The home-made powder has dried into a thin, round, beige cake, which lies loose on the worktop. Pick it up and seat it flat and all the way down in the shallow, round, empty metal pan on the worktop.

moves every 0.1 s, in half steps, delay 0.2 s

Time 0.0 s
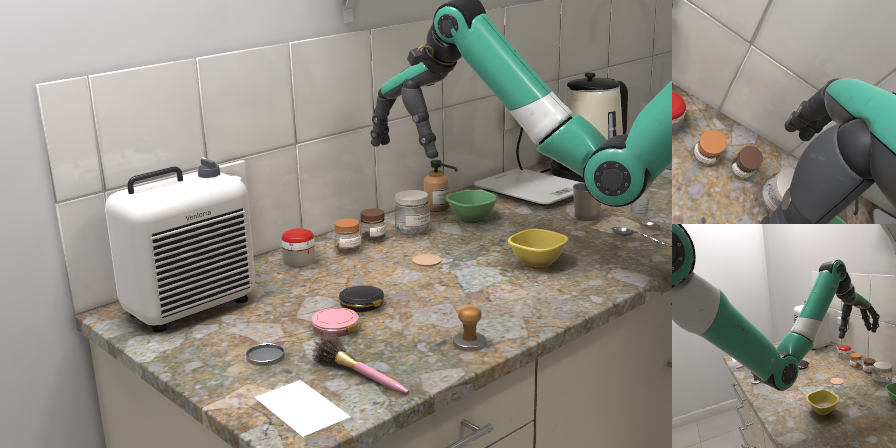C519 R527608668500600500437500578119t521486652i530630654m506630655

hold
Ri499500500m500498500
Ri497500500m500476498
Ri494500500m501446482
Ri493500499m502433454
Rm502450448
Rm502478462
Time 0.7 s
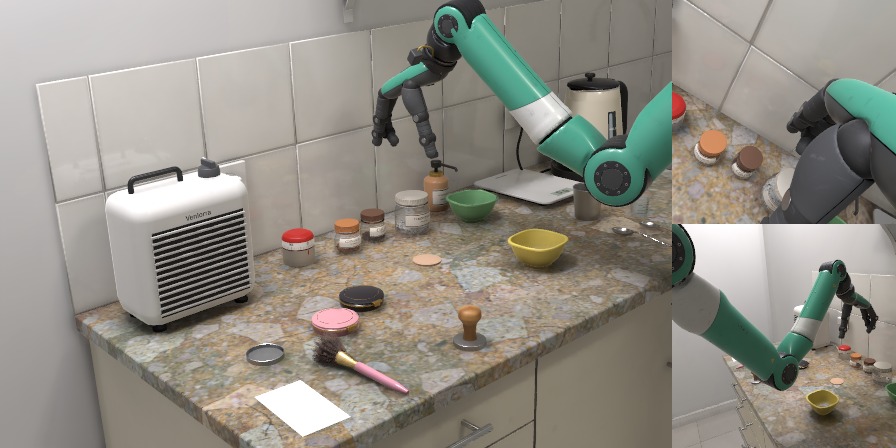C519 R527608668500600500437500578096t521486652i524628653m507577636

hold
Rm501498492
Ri499499500m500499494
R506512492t500506501i499494500
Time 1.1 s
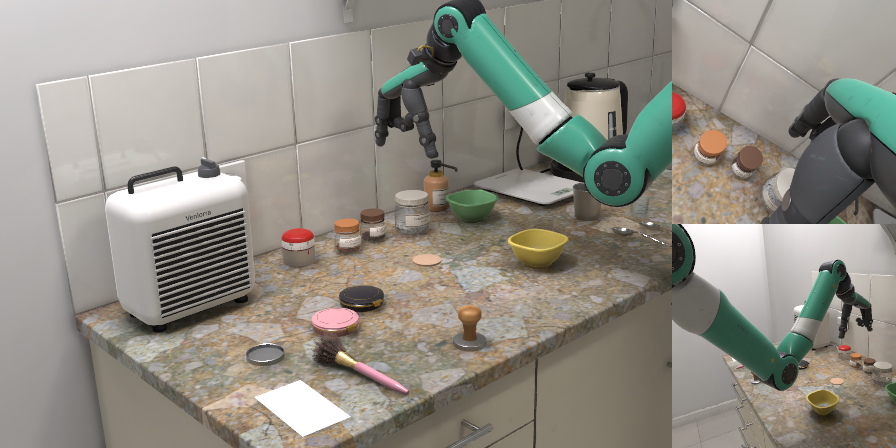C519 R527608668500600500437500578083t521486652i522625654m509555598

R513530480t500511501i500489500
R520548470t500513501i500491499
R526558461t500513500
R530564458t500512500i500494499
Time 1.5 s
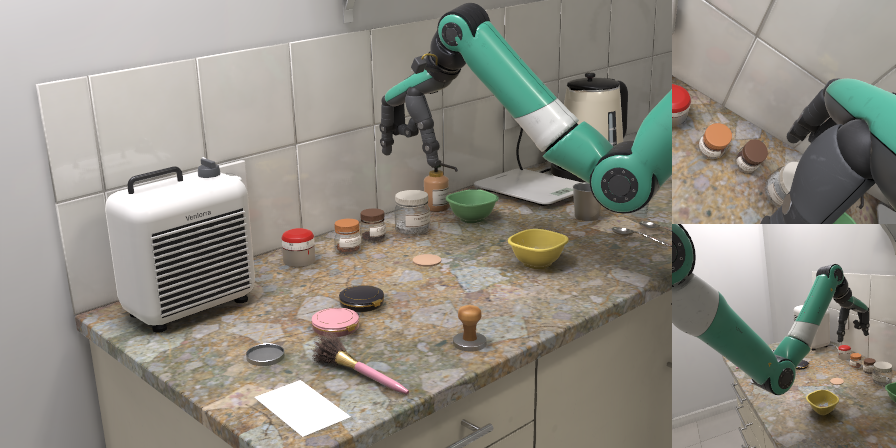C519 R529614664500600500437500578066t522497653i522613656m508554593

R528566458t500512500i500490496
R526560461t500511495i501488490
R524550467t501512488i501490489
R514532478t502510485i501496492
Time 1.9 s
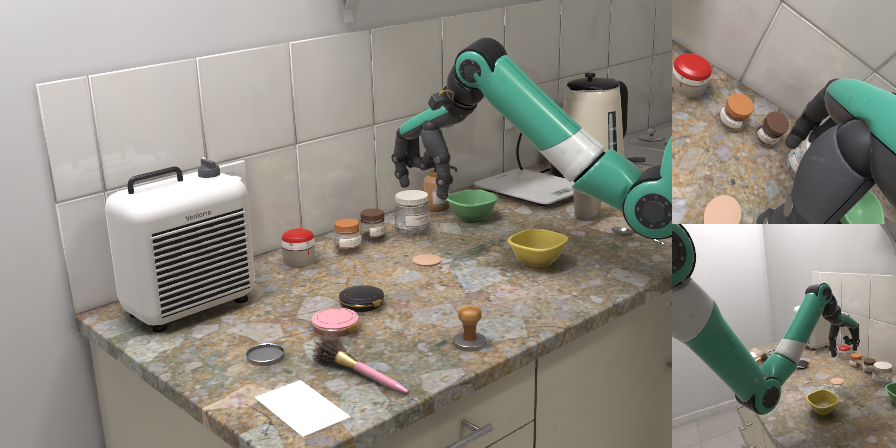C519 R535628654500600500437500578046t522511653i522601651m508554593

Ri501497494
R500502500t501507496i502493494m500500498
Rt500501497i501498496m500501500
hold
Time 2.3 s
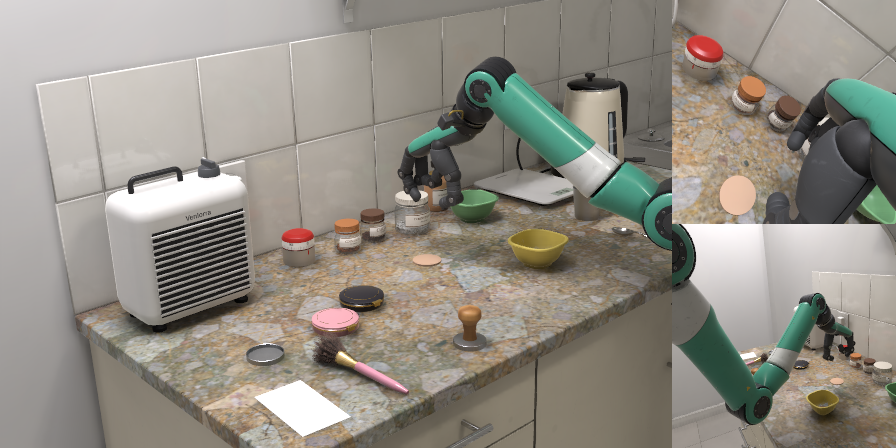C519 R537632651500600500437500578031t524522638i524594640m508554593

R499518497m500500501
R494548493
R491570491
R491580491
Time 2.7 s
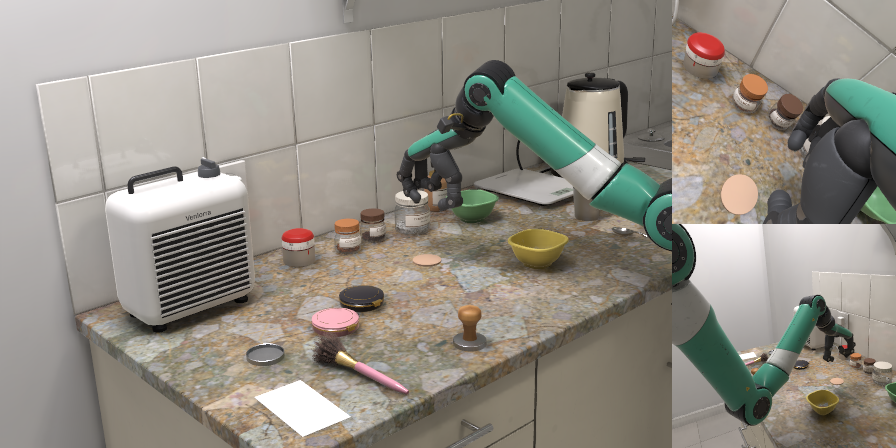C519 R536637651500600500437500578031t524522636i524594638m508554593

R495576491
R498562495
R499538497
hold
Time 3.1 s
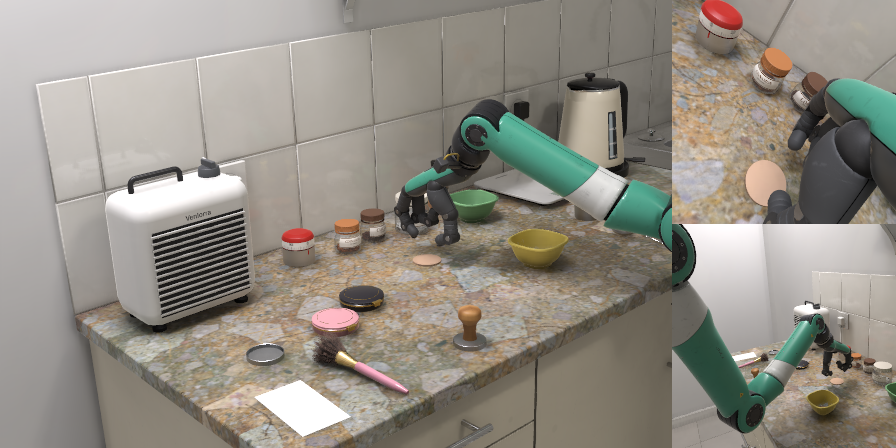C519 R535653649500600500437500578031t524522636i524594638m508554593

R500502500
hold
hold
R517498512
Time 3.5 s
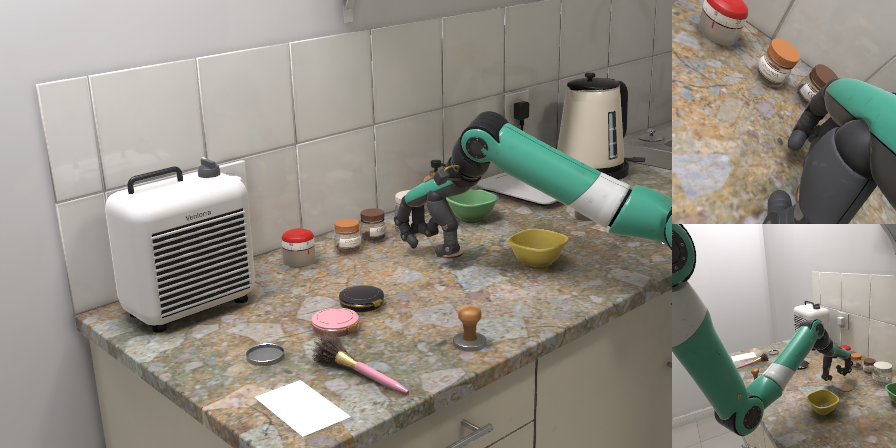C519 R535655649500600500437500578031t524522636i524594638m508554593

R541498531
R552496541
R550496540
R536498527
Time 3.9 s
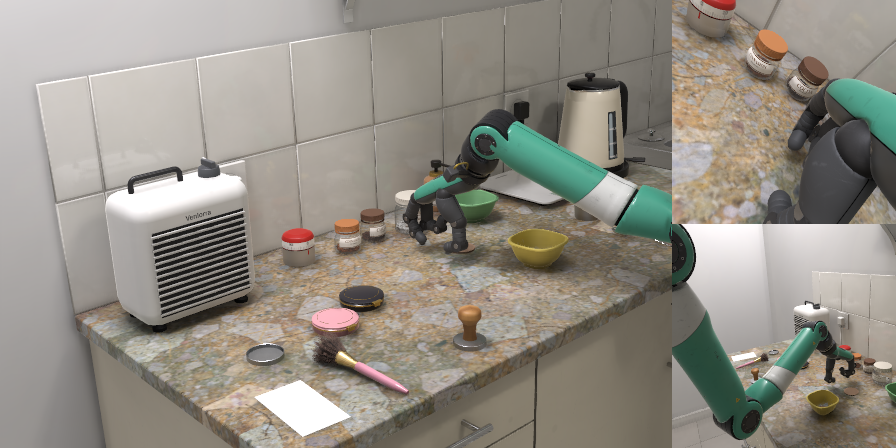C519 R542655655500600500437500578031t524522636i524594638m508554593

R514500513
R501500503
hold
hold
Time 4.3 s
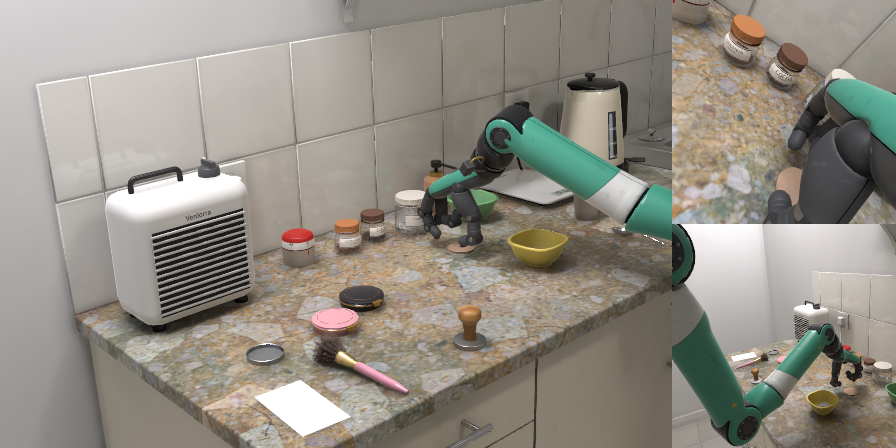C519 R547654658500600500437500578031t524522636i524594638m508554593

R508500506
R521500516
R526500520
R524500520
R518500514
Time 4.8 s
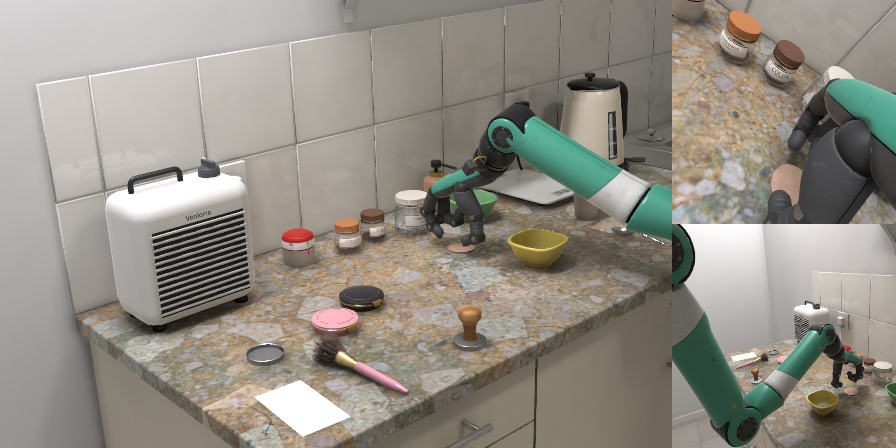C519 R550654661500600500437500578031t524522636i524594638m508554593

R508500506
hold
hold
hold
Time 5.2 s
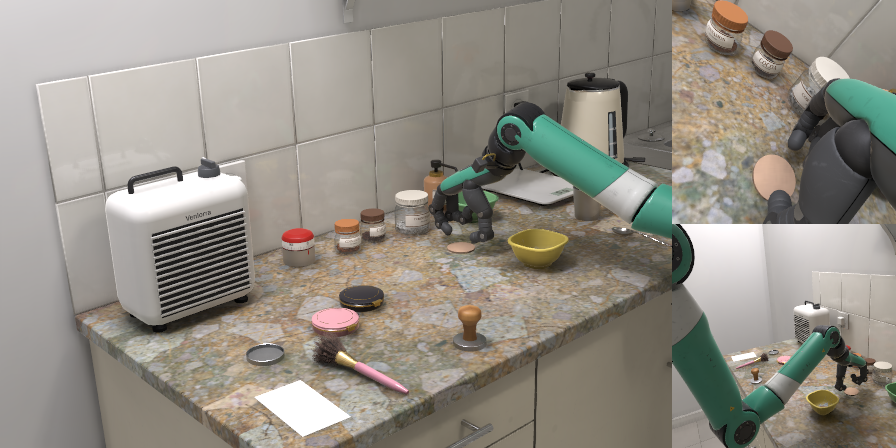C519 R553655663500600500437500578031t524522636i524594638m508554593

R498512499
R498524499
R500526500
R500522500
R500512500
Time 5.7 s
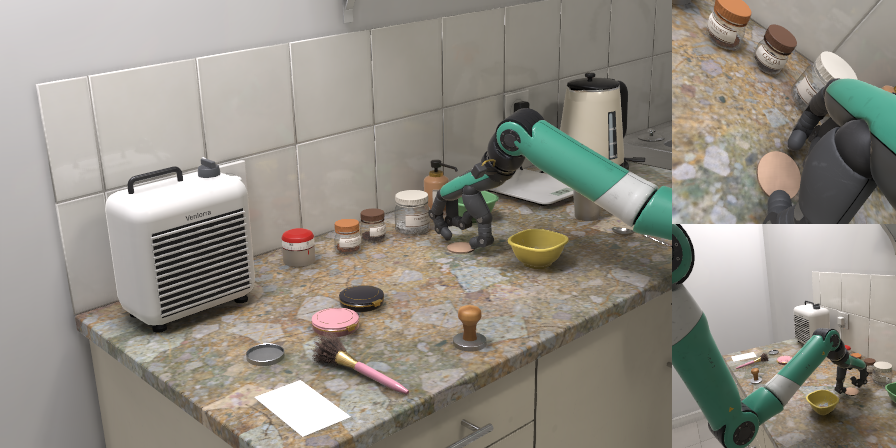C519 R553659663500600500437500578031t524522636i524594638m508554593

hold
hold
R501506498t501505497i501496497
R501508498
R501508498i501496498
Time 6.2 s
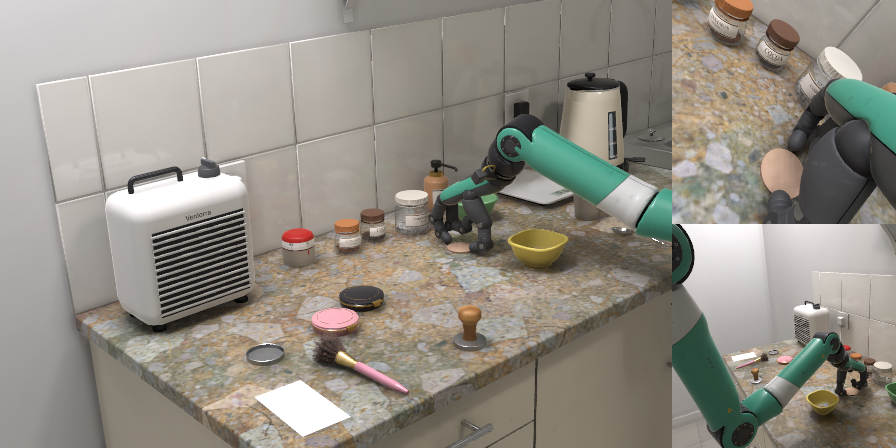C519 R553660663500600500437499578030t524523636i524593637m508554593

Rt500499499i500500499
Rt500502499i500498499m500500498
Ri500497499m500499496
Rt500503499
Rm500500496
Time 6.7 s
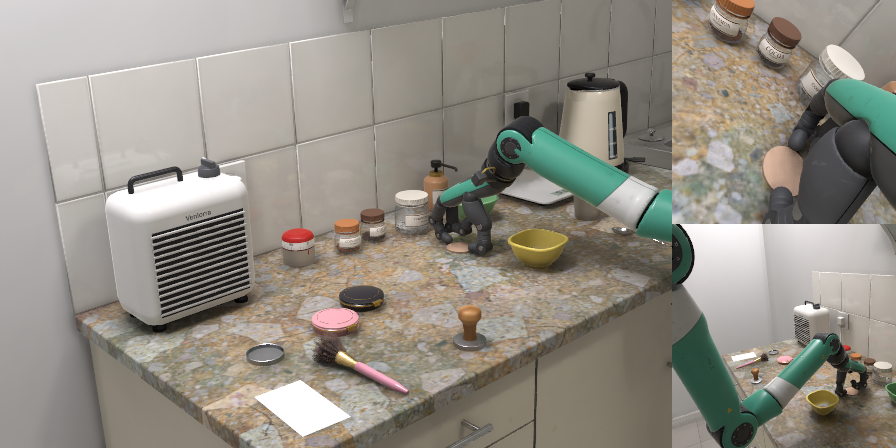C519 R553661663500600500437500578027t524525633i525592634m508554591

R500496500m500500496
R500490500m500500496
R500484500m500500496
R500480500
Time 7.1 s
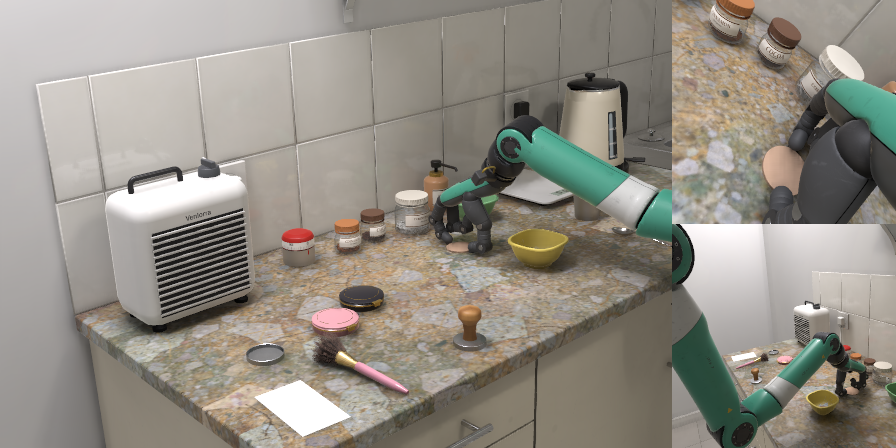C519 R553659663500600500437500578027t524526633i525592635m508554586

R499474502i501496499m500500497
R500472500m500501497
R500482500
hold
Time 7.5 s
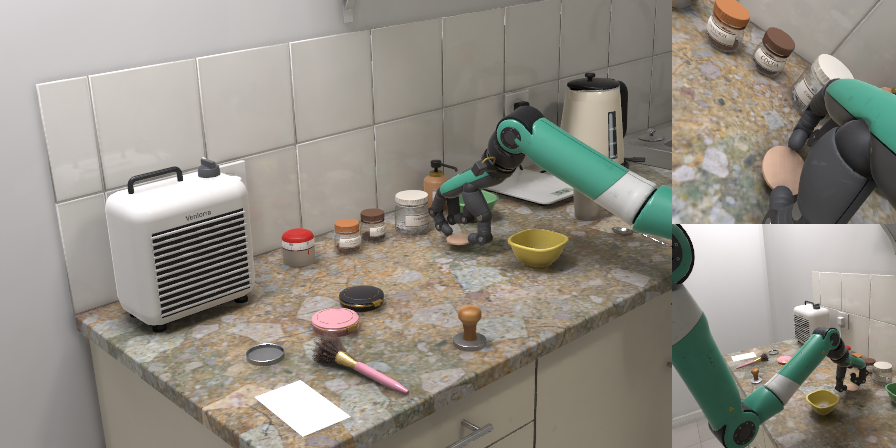C519 R553655663500600500437500578027t524526633i525592635m508554582

hold
R488472488
R475446473
R458444453500496500500
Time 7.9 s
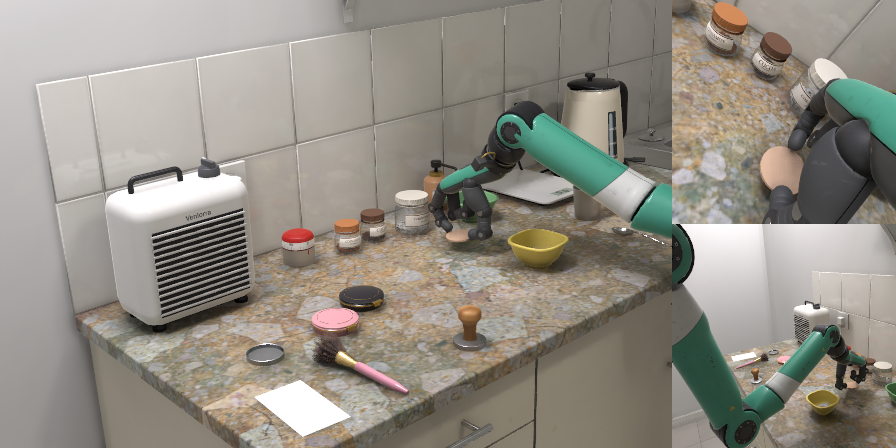C519 R552651662500600500437500578027t524526633i525591635m508555581

R443456435501492498500
R434474427503488499500
R431488423503486499500
R430496421503484499500
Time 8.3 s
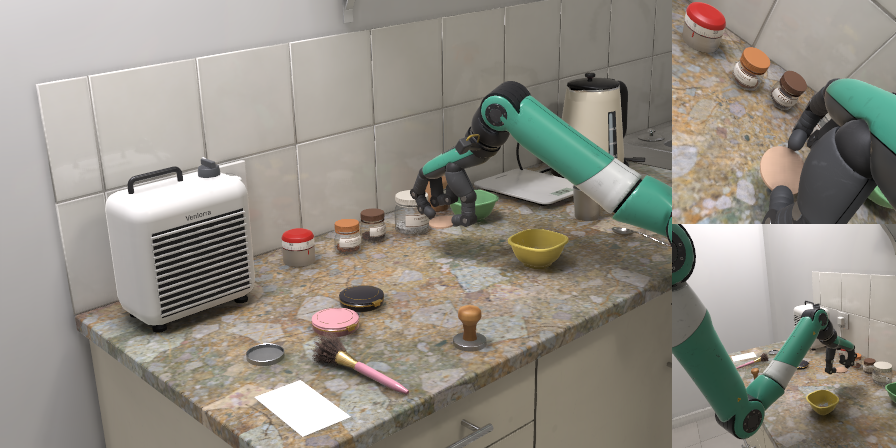C519 R540642649500600502433499574027t524526633i525591635m508555581

R428498420503484499500
R430500421502484501500
R429500423502484501500
R430500421502484501500
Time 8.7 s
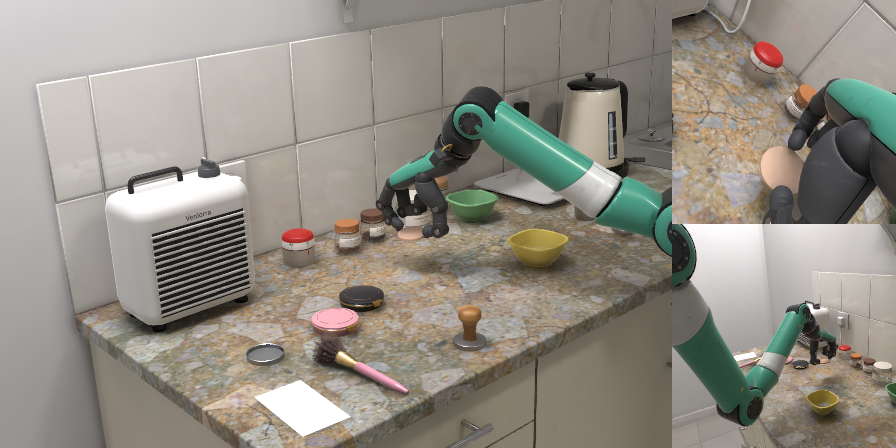C519 R524641631501600504425498566027t524526633i525591635m508555581

R430500421502484501500
R430500421502484501500
R429500423502484501500
R429500423502484501500
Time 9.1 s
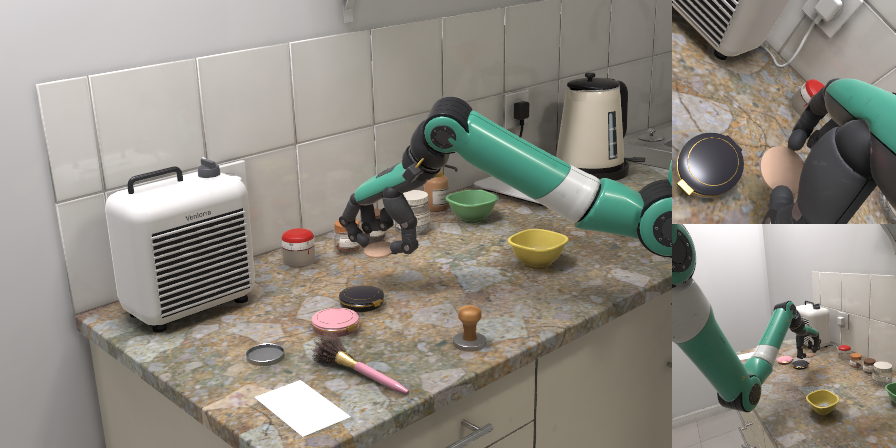C519 R508642614501600507417497556027t524526633i525591635m508555581

R430500421503484499500
R430500421502484501500
R430500421502484501500
R429500423502484501500
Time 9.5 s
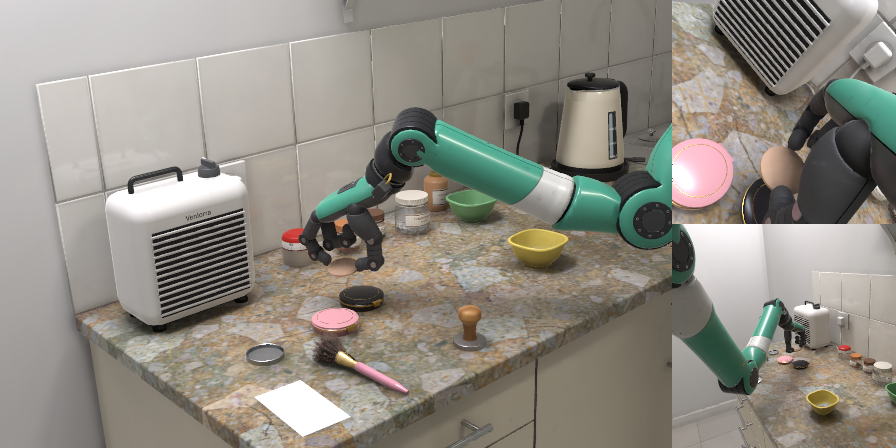C519 R492642597502600509411497546027t524526633i525591635m508555581

R429498423502484501500
R431498423502484501500
R432500426502484501500
R441500436502486501500
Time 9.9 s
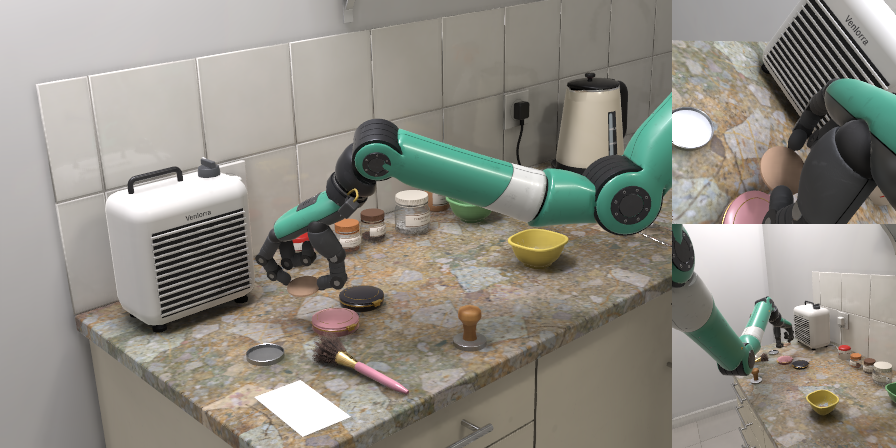C519 R476642579502599512406497534027t524526633i525591635m508555581

R455498449501490503500
R475498473
R492500494499498502500
hold
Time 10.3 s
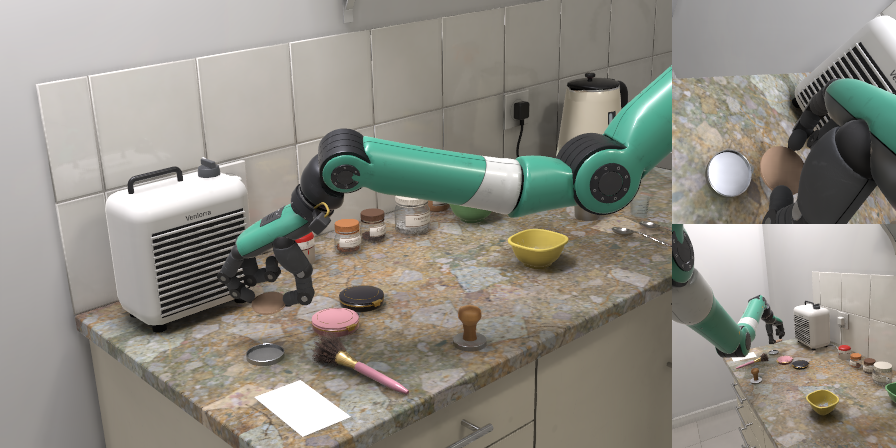C519 R466642568501599513404497527027t524526633i525591635m508555581

hold
R499528488
R497556477
R497562472
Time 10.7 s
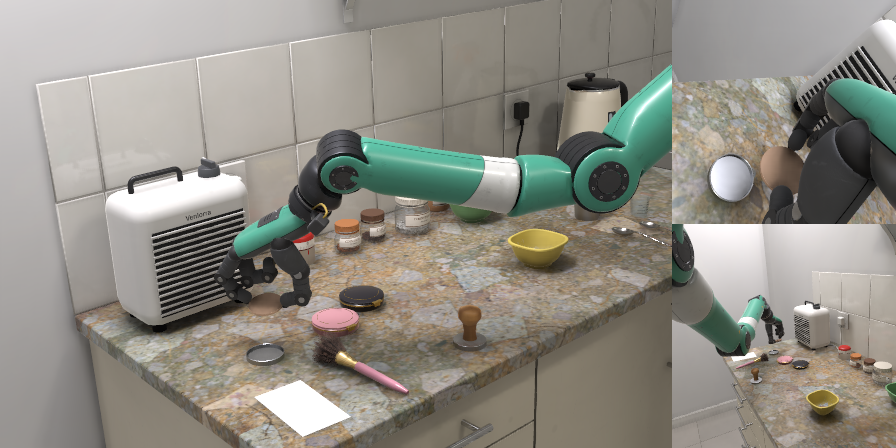C519 R466644567500599513404497527027t524526633i525591635m508555581

R497552477
R498538486
R499522493
R499510493
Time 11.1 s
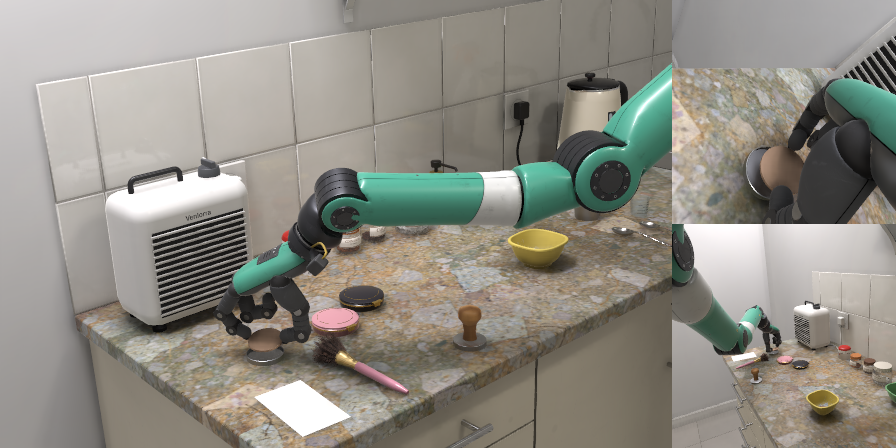C519 R465656562501599513404497527027t524526633i525591635m508555581

R499504493
R499502493
R498504495
R499502497
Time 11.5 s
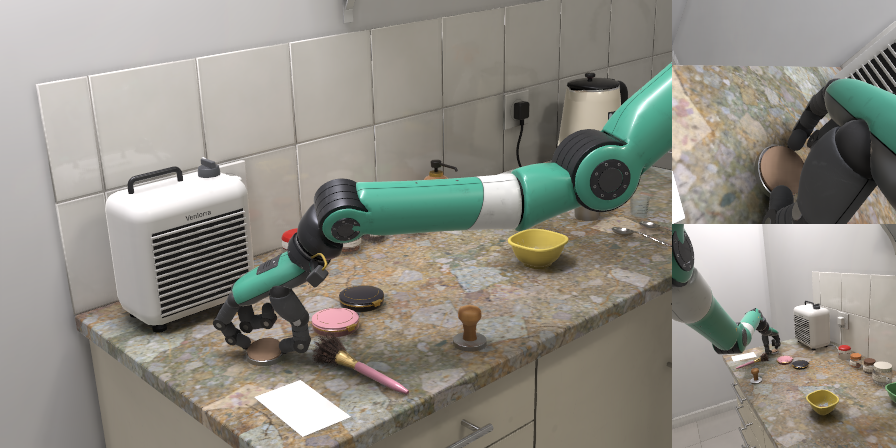C519 R465658561500599513404497527027t524526633i525591635m508555581

hold
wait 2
Rt500501500i500498500
Rt500499500i500499500
Ri500501501
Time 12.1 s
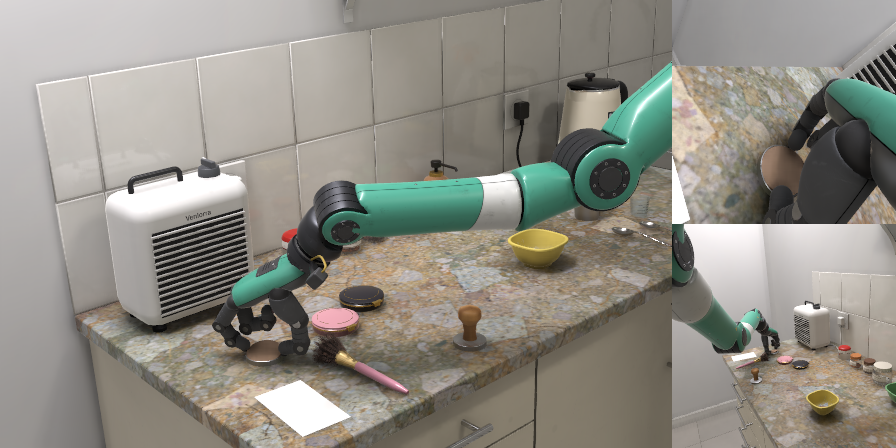C519 R465658561500599513404497527027t524526633i525591635m508555581

Rt500498500i500502502
Rt499496504i499504505m500500502
Ri499503503m500499506
Rm500500508
Rm500500507
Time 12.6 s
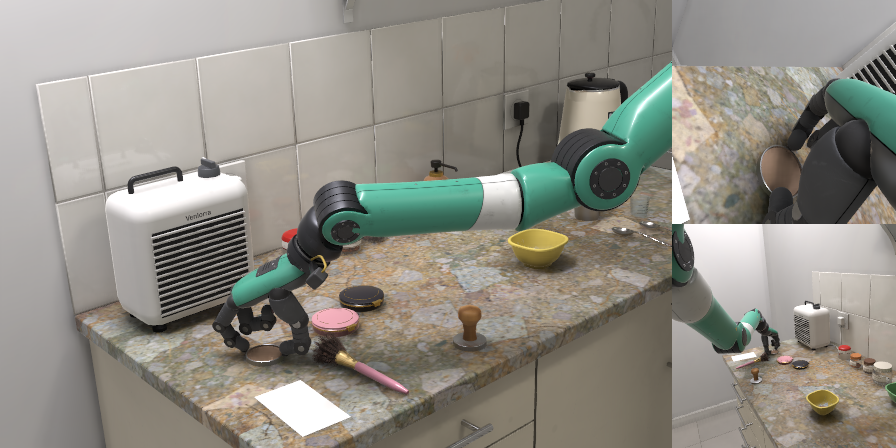C519 R465658561500599513404497527031t524523635i524594639m508555582

R500494500m500500506
R500486500
R501468503
R504446511
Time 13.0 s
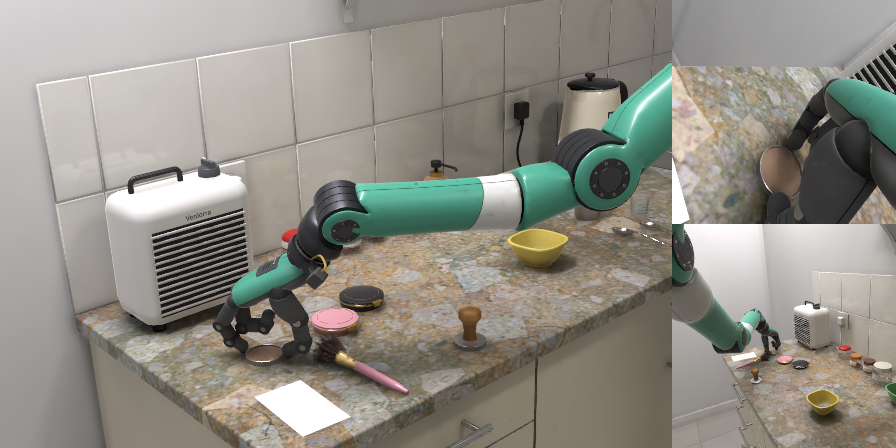C519 R465657561500599513404497527033t523521637i524595639m508554591

R505430518m500500501
R504426521
R503442517
hold
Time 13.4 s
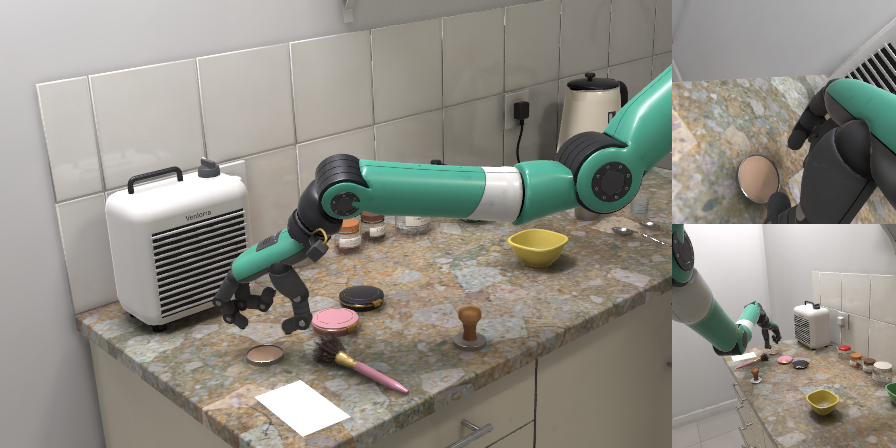C519 R465645563500599513404496527033t523521637i524595639m508554593

R502496501
R500500500
hold
hold
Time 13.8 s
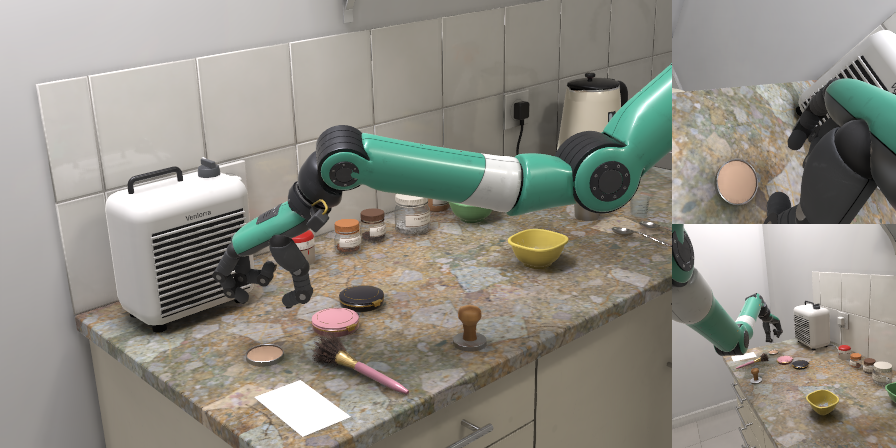C519 R466639565500599513404497527033t523521637i524595639m508554593

hold
hold
hold
hold
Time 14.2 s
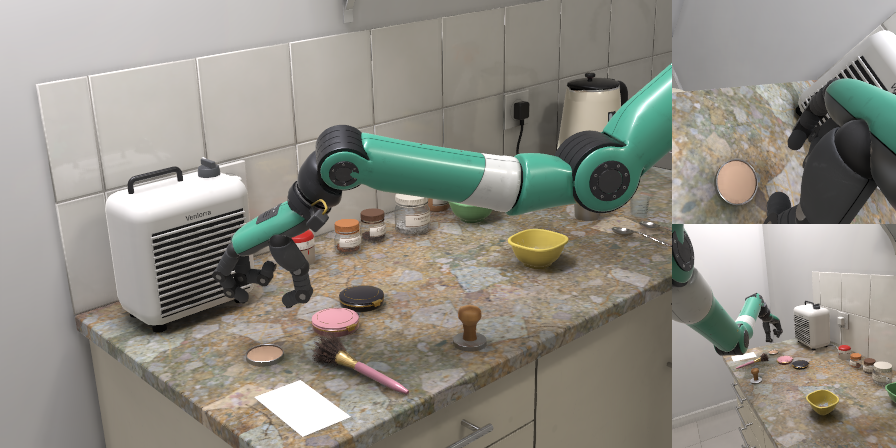C519 R466639565500599513404497527033t523521637i524595639m508554593

hold
hold
hold
hold
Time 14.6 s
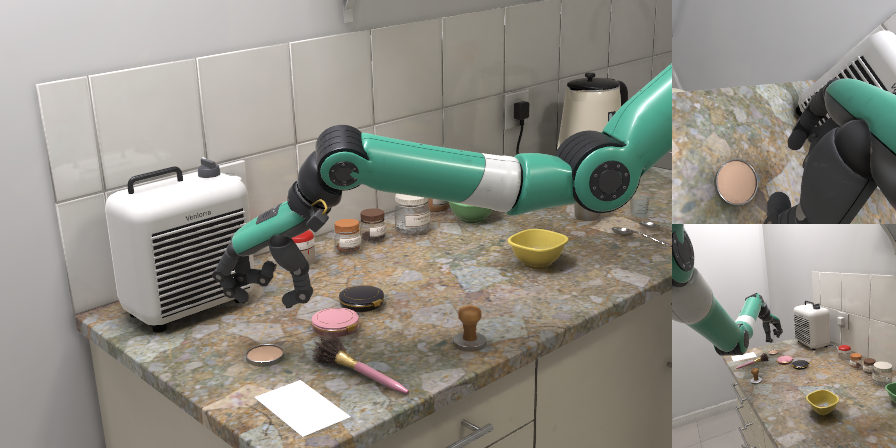C519 R466639565500599513404497527033t523521637i524595639m508554593

done
